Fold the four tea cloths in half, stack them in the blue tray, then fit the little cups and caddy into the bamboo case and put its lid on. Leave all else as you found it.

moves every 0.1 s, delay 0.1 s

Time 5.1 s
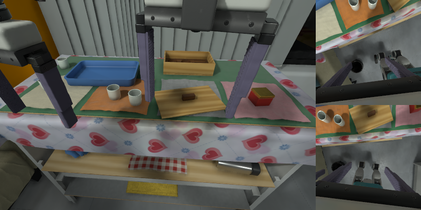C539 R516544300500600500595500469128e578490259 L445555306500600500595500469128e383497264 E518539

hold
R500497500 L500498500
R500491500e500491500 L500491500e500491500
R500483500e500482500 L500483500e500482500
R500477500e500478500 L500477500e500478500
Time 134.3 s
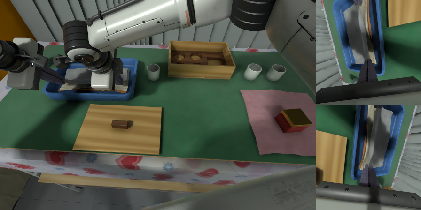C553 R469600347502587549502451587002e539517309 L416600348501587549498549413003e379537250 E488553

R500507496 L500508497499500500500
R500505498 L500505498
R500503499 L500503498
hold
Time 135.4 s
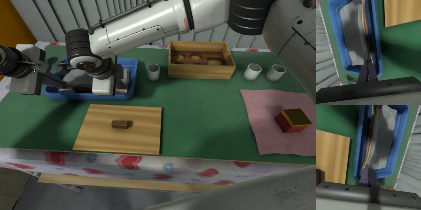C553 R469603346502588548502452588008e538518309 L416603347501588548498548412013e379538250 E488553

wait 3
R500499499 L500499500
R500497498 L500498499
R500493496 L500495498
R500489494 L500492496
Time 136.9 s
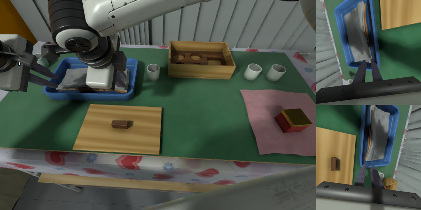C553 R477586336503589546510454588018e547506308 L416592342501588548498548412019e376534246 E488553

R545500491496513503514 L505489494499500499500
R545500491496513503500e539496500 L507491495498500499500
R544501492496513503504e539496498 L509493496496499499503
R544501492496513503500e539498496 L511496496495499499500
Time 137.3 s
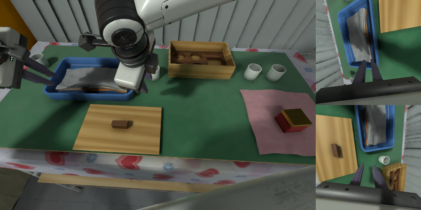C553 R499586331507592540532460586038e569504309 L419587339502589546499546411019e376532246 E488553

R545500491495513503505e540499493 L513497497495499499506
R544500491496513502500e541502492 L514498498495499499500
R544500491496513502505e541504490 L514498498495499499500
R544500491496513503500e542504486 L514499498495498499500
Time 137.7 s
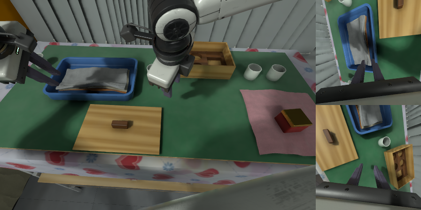C553 R519586327509594532550467580048e588505305 L424585337502592539501539408025e379530251 E488553

R544500491496513503505 L515499498495498499505
R544500491496513503500 L515499499495499499500
R543500492496513503504 L515499499496499499500
R543500492496513502500 L514498498496499499500
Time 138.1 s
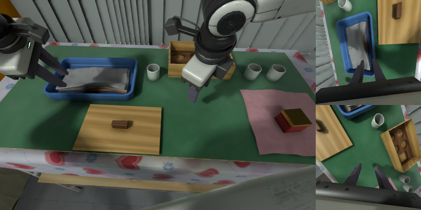C553 R536586324510596526565474571052e603507298 L430585337503594533504533406030e382529256 E488553

R544500491496513502505 L514498498495499498504
R544500491496513503500e537515468 L515499498495498498500
R543500491496513503505e534516466 L515499498495498499500
R543500491496512502500e531519465 L515498498495499499500e510494512
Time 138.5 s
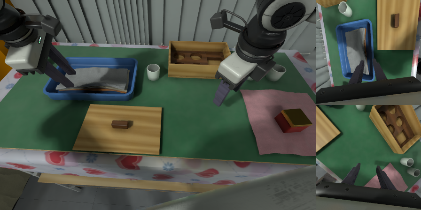C553 R555586320509598518579482558061e621514285 L437584336505596526507526404034e386529261 E488553

R543499491496512502505 L514498499495499499505
R543499491496513503500 L514499498495499499500
R543500491496513503504 L515499498495499499500
R543500492496513502500 L515498498496499499500
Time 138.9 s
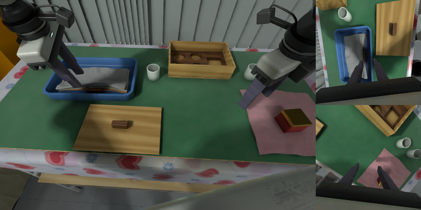C553 R574586316507599511590489543071e634524269 L443584335506598519509518402039e391527266 E488553

R543499492496513502505 L515498498496499499505
R543499492497513502500 L515499498495498498500
R542502492497513502505 L514498498495498498500
R539506492496514503500 L514498498495499499500
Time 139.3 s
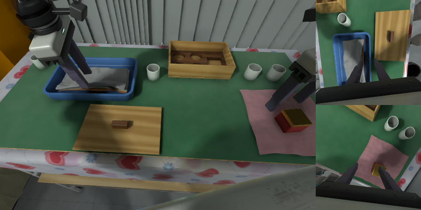C553 R593586312503600504597496525080e639535254 L450583334507599512511511401044e396526270 E488553

R531515494496511502500e502517481 L514499499495499499504
R520527496 L514499499496499499500
R509532499500501499500 L512499499496499499500
R503530499 L510498498497499499500
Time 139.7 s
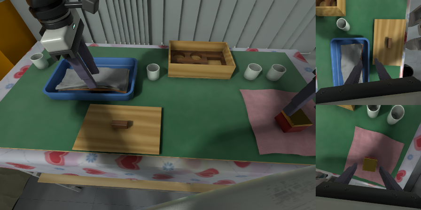C553 R607592310500600499599500510085e640542245 L456582334509599505513504401048e401526274 E488553

R500526500 L509499499497499499500
R500520500 L507499499
R500514500 L505500499499500500503
R499509500 L503500499499500500500
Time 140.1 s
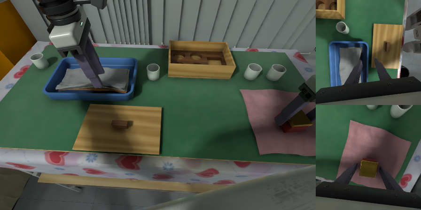C553 R608604309501600499599500510085e640542242 L460581333510599500514499401048e405526276 E488553

R500505500
hold
R500500500 L500500500
R500500500500500500496
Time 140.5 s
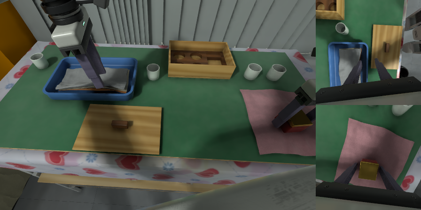C553 R608606309500600499599500510085e640542242 L461581333510599500514498401051e406526277 E488553

hold
hold
R500500500500500500496
hold
R500500500500500500496
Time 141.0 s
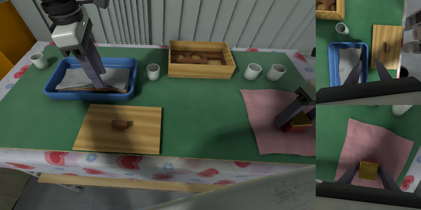C553 R608607309500600499600500510077e640542242 L461581333510599500514498401051e406526277 E488553

hold
R500500500500500500496
hold
R500500500500500500496
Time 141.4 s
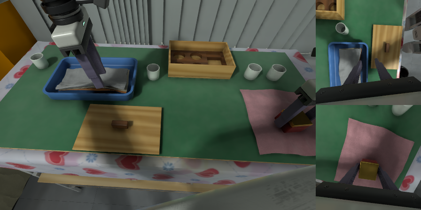C553 R608607309500600499600500510069e640542242 L461581333510599500514498401051e406526277 E488553

hold
R500500500500500500496
hold
R500500500500500500496
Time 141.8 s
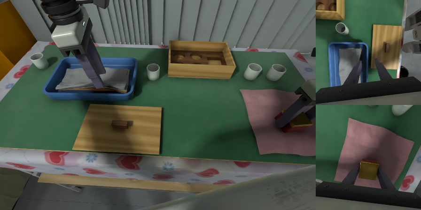C553 R608607309500600499600500510061e640542242 L461581333510599500514498401051e406526277 E488553

hold
R500500500500500500496
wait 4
R500497500
R500494500
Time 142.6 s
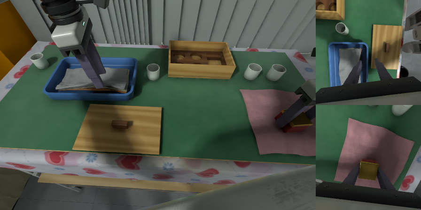C553 R608606309500600499600500510058e640542242 L461581333510599500514498401051e406526277 E488553

R499488500
R498484501e499503504
R494481505e499497511
R488482511500501500500e499490518
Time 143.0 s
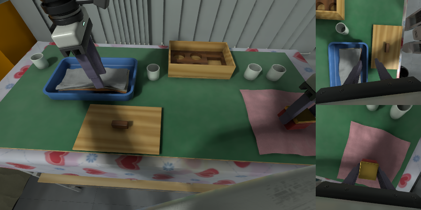C553 R607601310500600500600500510058e640543243 L461582333510599500514498401051e406526277 E488553

R480488517500502500500
R475495521500503500500
R473499523500503500500
R473500523500503501500
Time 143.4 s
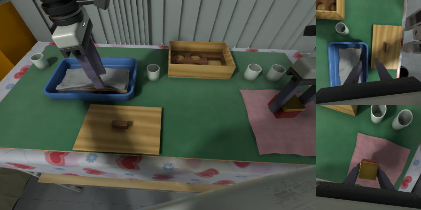C553 R598597318501600499600499507058e639536254 L461582333510600500514498401051e406526277 E488553

R473500523
R472500523501502501500
R472500523501503500500
R473500523501503500500
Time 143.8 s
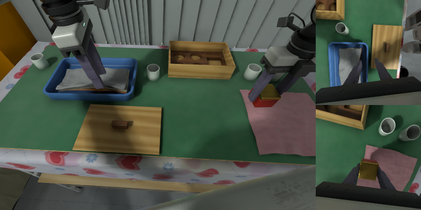C553 R586597328500600499600500503058e634526268 L461582333510600500514498401051e406526277 E488553

R473500523
R473499523501502501500
R474499523500503500500
R475500522500503500500e477490525
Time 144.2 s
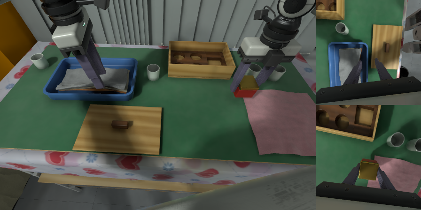C553 R574597338500600499600500499058e625520282 L461582333510600500514498401051e406526277 E488553

R477501519e478490521
R480503517501502500500e482496517
R485508513e485500514
R490513509
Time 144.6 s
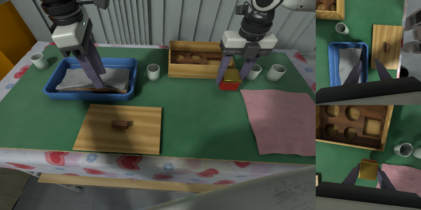C553 R564598346501600499600499496058e615517292 L461582333510600500514498401051e406526277 E488553

R496515504
R499514501
R500512500
R500509500
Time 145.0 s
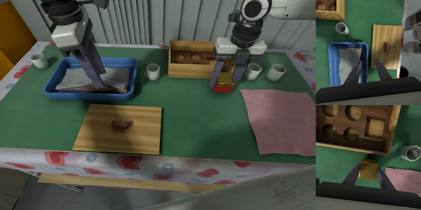C553 R562605348500600499600500495058e612518295 L461581333510599500514498401051e406526277 E488553

R500506500500501500500
R500503500
R500501500
hold
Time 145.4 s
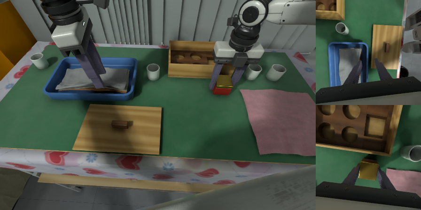C553 R562607348500600500600500495058e612519296 L461582333510599500514498401051e406526277 E488553

hold
R500500500500500500519 L501500500
hold
L502500500
R500499500 L502500501500499500500
R500495500 L503500501
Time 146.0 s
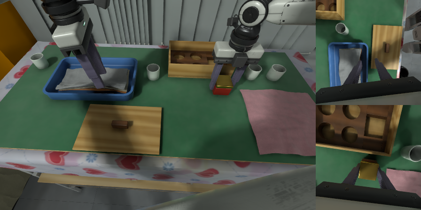C553 R563607348500600500600500495058e612519296 L461582333510599500514498401051e406526277 E488553

R500490500 L504500500
R500480500 L505500500500499499500
R500472500 L506500501e502498501
R501466502500499500500 L507500501e503496501
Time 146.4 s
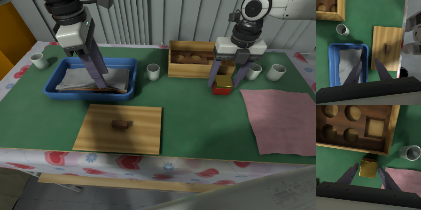C553 R562602348500600500600500495077e613518295 L463582333511599500516498401051e407526278 E488553

R502465504500497500500 L508500501501499499500
R502477504500492501500 L508500501
R501490503500486502497 L509500501500499499500
R502498503501483502500e502499498 L510500501500498499500
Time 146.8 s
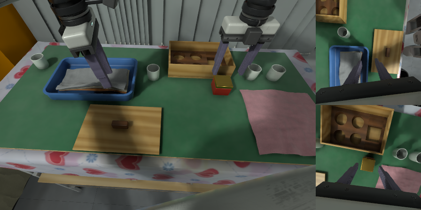C553 R563589349500600500600500501077e613514293 L466582333512599501517499401051e408525279 E488553

R502498504501483501500 L511500501
R502497504501483501500 L512500501501498499500
R501498504501483502496 L513501502
R502499504502484502500 L514501502500498499500
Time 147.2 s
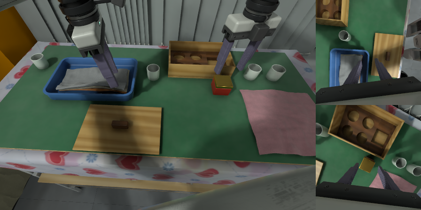C553 R564588351497600501596503527074e614514293 L471582334513599501520499402051e411525280 E488553

R502498504502484502500 L514500502500498499500
R502498504501483501500 L515500501501498499500
R502499505501483501497 L516500502501498499500
R502499505501483502500 L516500502501497498500
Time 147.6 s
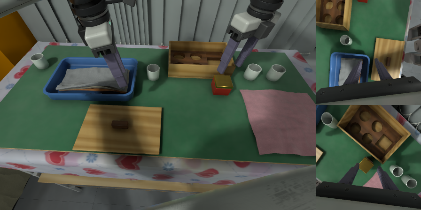C553 R565587353494600501584504553067e615516292 L478582335514599503523499403051e416526282 E488553

R503498504501483502500e500500500 L518500502
R503498504501483501500e499498500 L519500502501498499500
R502498505501483501496 L519500502501497498500
R502499505501483502500 L519500503501497498500
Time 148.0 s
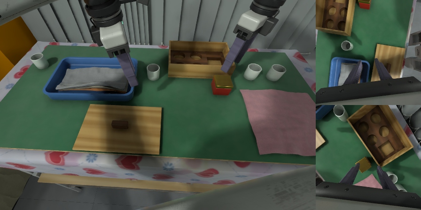C553 R566586355491600501567505574063e615516293 L486582336516599504526500404051e420526284 E488553

R502499504501483502500 L520500503500497498500e513497504
R503499504502484502500 L521500502500497498500
R502498504502484502497 L520500502501497499500
R502498504501483501500 L520501502501497499500
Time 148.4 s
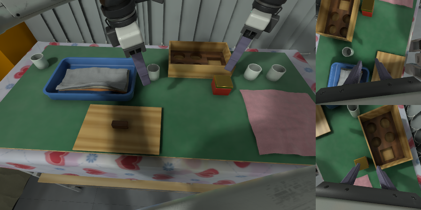C553 R567586357488599500549506587063e615517293 L494582337519598505530499405051e425525285 E488553

R503498504501483501500 L520501503501497498500
R502498505501483502500 L520500503501497498500
R502498505501483502496 L520500502501497498500
R503499504501483501500 L521500502501497498500
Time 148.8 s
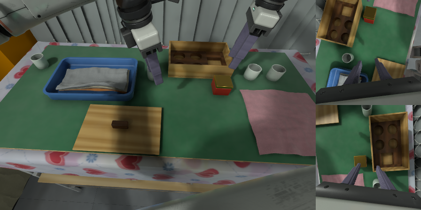C553 R568585358486599498524505597060e614518294 L503582338520598507535500406051e431526287 E488553

R502499504501483501500 L521500502501497498500
R502498504502483502500e497498502 L520500502501497499500
R503498504502483502497 L519500503501497499500
R503498504501483502500 L519500502501498498500
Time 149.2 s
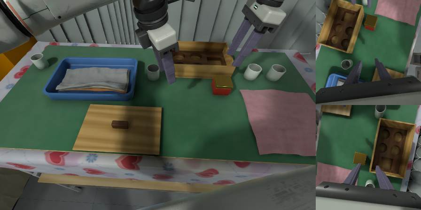C553 R569584360484599496498504600056e612518295 L512582339522597509539500408051e437526288 E488553

R502499504501483501500 L518500502501498498500e513497501
R502499504501484501500 L516501502500498499500
R503499503501485501497 L513500502500498499500
R503499503501487502500 L511500501501498499500
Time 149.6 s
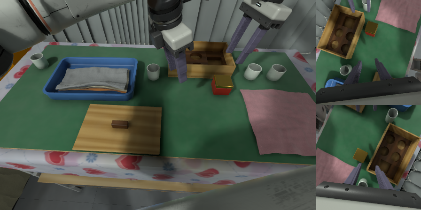C553 R570583362483598493473502596053e610519297 L520582340524597511542500409051e444525288 E488553

R501498503501489501500 L508500501
R501499502501492500500 L505500501500499499500
R501500501500496500500 L503500501
hold
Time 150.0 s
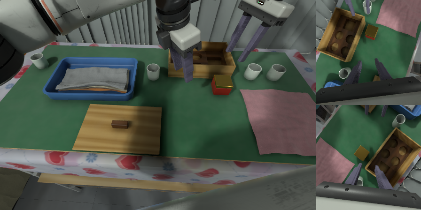C553 R571582363483598492456500590050e609519298 L524582340525596512544500410051e447526288 E488553

hold
R500500500500500500500
hold
L500500500 B500500499
B500500492
B500500480
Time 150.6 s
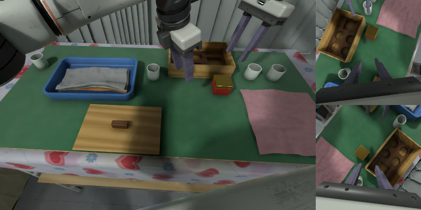C553 R571582363483598491455500589050e608519299 L524582340525596512545499411051e447526288 E488553

L501500499 B500500465
R502500500 L502500499 B500500452
R502500499 B500500442
L501500500 B500500435
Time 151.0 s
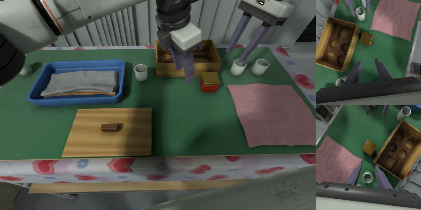C553 R571582363483598491455500590050e609519299 L525582340525596512545499410051e447526288 E488553

B500500430
R501500500 B500500429
B500500431
R500500500 B500500436
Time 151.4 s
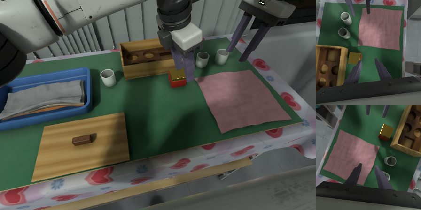C553 R571582363483598491455500590050e609520298 L525582340525596512545499410051e447526288 E488553

B500500444
R499500500 B500500454
B500500467
R498500500 L499500500 B500500481
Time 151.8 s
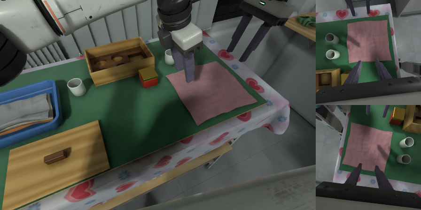C553 R571583363482598491455500590050e609520298 L525582340525596512545500411051e447526288 E488553

hold
R498500501 L498500501
hold
hold
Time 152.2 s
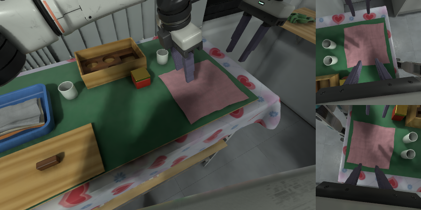C553 R571583363483598491455500590050e608520299 L524582340525596512545500411051e447526288 E488553

hold
R500502500 L500502500
R499506500 L499506500
R498511499500501500500 L498511501500501500500
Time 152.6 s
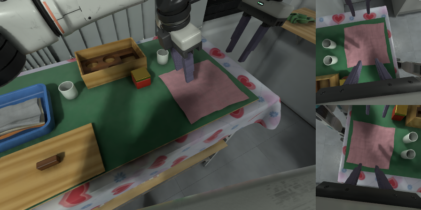C553 R571583363483598491455500590050e608520299 L524583340525596512545500410051e447526288 E488553

R498515499 L497515501
R498519499500501500500 L497519501500501500500
R497522499500501501500 L497522501
R498523499500501501500 L497523501500501500500
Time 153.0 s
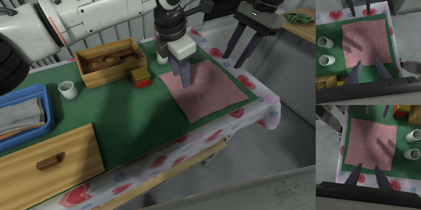C553 R570591363483598491457500590050e609522299 L523590341525596512543500410051e446530289 E488553

R499522500500501500500 L498523501501502500500
R498521500500501500500 L498522501
R498520500 L499520501500500500500
R500518500e499503501 L499517501
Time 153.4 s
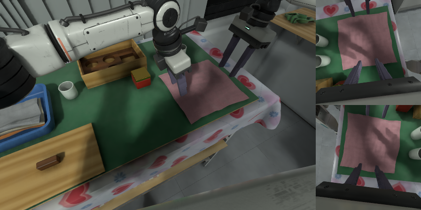C553 R569600363482598491458500591050e609527299 L522600341525596512542500409051e445535289 E488553

R500515500 L500515500
R500511500 L500512499
R500509500 L500509500
R500506500 L500506500
